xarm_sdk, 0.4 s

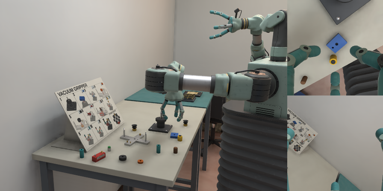R 424 -218 561, 82 57 -7, 58 -81 12, 142, tips 0 -82 147, 71 41 147, -71 41 147. L 452 120 107, 0 0 -100, 23 -97 0, 58, tips 0 37 146, 32 -18 147, -32 -19 147. Base. Camera -241 1242 538, 60 -76 -24, -78 -62 1
right.set_servo_cartesian([423.5, -218.5, 561.0, 120.0, -81.9, 95.4])
right.set_gripper_position(850)
right.move_thumb(0.0, -81.8, 146.7)
right.move_index(70.7, 40.8, 146.7)
right.move_middle(-70.7, 40.8, 146.7)
left.set_servo_cartesian([451.5, 120.1, 107.0, -180.0, -0.1, 13.2])
left.set_gripper_position(348)
left.move_thumb(0.0, 37.3, 146.5)
left.move_index(31.9, -18.4, 146.8)
left.move_middle(-32.3, -18.5, 146.7)
base.move(0.0, 0.0, 0.0)

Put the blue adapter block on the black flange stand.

right.set_servo_cartesian([423.6, -218.4, 560.9, 119.7, -81.9, 95.7])
left.set_servo_cartesian([439.4, 126.0, 60.1, -179.9, 0.0, -26.7])
left.set_gripper_position(346)
left.move_thumb(0.0, 37.7, 146.4)
left.move_index(32.3, -18.5, 146.9)
left.move_middle(-32.2, -18.6, 146.7)
base.move(-0.1, -0.1, 0.0)
